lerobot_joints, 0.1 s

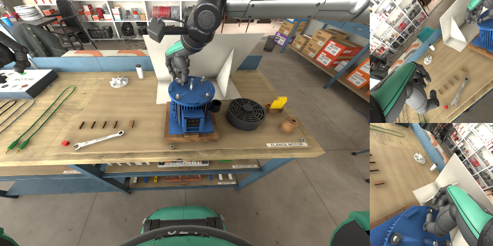R joints 122 33 -102 105 85 -58 45, 515 9 178, -1 0 -100, 85 53 -1, 13, tips 18 27 106, 17 67 108, 6 43 74, -10 40 66, -22 39 59. L joints 121 96 -73 129 98 -88 25, 376 327 275, 0 0 -100, -98 18 0, 11, tips 18 -28 107, 17 -66 107, 6 -43 74, -10 -40 66, -21 -39 60. Torso joints 228. Base. Head -2 43. Camera 144 -3 412, 63 -2 -78, -3 -100 0
{"right_j1.pos": 122.1, "right_j2.pos": 32.8, "right_j3.pos": -101.8, "right_j4.pos": 104.6, "right_j5.pos": 84.9, "right_j6.pos": -58.4, "right_j7.pos": 44.7, "right_grip.pos": 13, "right_thumb_x.pos": 17.6, "right_thumb_y.pos": 27.2, "right_thumb_z.pos": 106.4, "right_index_x.pos": 17.4, "right_index_y.pos": 66.9, "right_index_z.pos": 107.9, "right_middle_x.pos": 5.8, "right_middle_y.pos": 43.1, "right_middle_z.pos": 74.2, "right_ring_x.pos": -9.7, "right_ring_y.pos": 40.0, "right_ring_z.pos": 66.0, "right_little_x.pos": -21.6, "right_little_y.pos": 39.2, "right_little_z.pos": 59.2, "left_j1.pos": 120.5, "left_j2.pos": 96.0, "left_j3.pos": -73.4, "left_j4.pos": 128.8, "left_j5.pos": 98.0, "left_j6.pos": -87.7, "left_j7.pos": 24.7, "left_grip.pos": 12, "left_thumb_x.pos": 17.7, "left_thumb_y.pos": -28.3, "left_thumb_z.pos": 107.0, "left_index_x.pos": 17.4, "left_index_y.pos": -65.7, "left_index_z.pos": 107.4, "left_middle_x.pos": 6.1, "left_middle_y.pos": -43.4, "left_middle_z.pos": 74.3, "left_ring_x.pos": -9.9, "left_ring_y.pos": -40.4, "left_ring_z.pos": 65.9, "left_little_x.pos": -21.1, "left_little_y.pos": -38.8, "left_little_z.pos": 59.8, "t1.pos": 227.5, "forward.pos": 0.0, "left.pos": 0.0, "turn_left.pos": 0.0, "pan.pos": -1.9, "tilt.pos": 42.9}

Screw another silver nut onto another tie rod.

{"right_j1.pos": 114.8, "right_j2.pos": 35.0, "right_j3.pos": -95.4, "right_j4.pos": 98.2, "right_j5.pos": 99.8, "right_j6.pos": -55.2, "right_j7.pos": 6.9, "right_grip.pos": 14, "right_thumb_x.pos": 18.1, "right_thumb_y.pos": 26.7, "right_thumb_z.pos": 106.9, "right_index_x.pos": 17.0, "right_index_y.pos": 67.4, "right_index_z.pos": 108.3, "right_middle_x.pos": 5.7, "right_middle_y.pos": 43.2, "right_middle_z.pos": 74.4, "right_ring_x.pos": -9.7, "right_ring_y.pos": 40.0, "right_ring_z.pos": 65.5, "right_little_x.pos": -21.5, "right_little_y.pos": 39.3, "right_little_z.pos": 59.3, "left_j1.pos": 120.4, "left_j2.pos": 96.0, "left_j3.pos": -73.5, "left_j4.pos": 128.7, "left_j5.pos": 97.9, "left_j6.pos": -87.6, "left_j7.pos": 24.6, "left_grip.pos": 12, "left_thumb_x.pos": 17.6, "left_thumb_y.pos": -28.0, "left_thumb_z.pos": 106.9, "left_index_x.pos": 17.3, "left_index_y.pos": -65.4, "left_index_z.pos": 107.3, "left_middle_x.pos": 6.0, "left_middle_y.pos": -43.5, "left_middle_z.pos": 74.6, "left_ring_x.pos": -9.9, "left_ring_y.pos": -40.1, "left_ring_z.pos": 65.2, "left_little_x.pos": -20.9, "left_little_y.pos": -38.7, "left_little_z.pos": 59.8, "t1.pos": 228.0, "forward.pos": 0.1, "left.pos": -0.1, "turn_left.pos": 0.0, "pan.pos": -1.9, "tilt.pos": 42.9}
